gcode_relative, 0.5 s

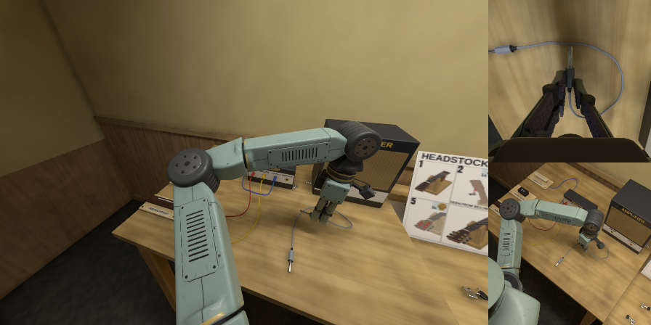R 598 -198 74, 3 6 -100, 92 -39 0, 13. Base. Camera 246 6 463, 85 6 -52, 7 -100 0

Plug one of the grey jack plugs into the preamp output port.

G91 G1 X50.4 Y40.1 Z0.5 A0.4 B0.2 C-36.6 S0.1
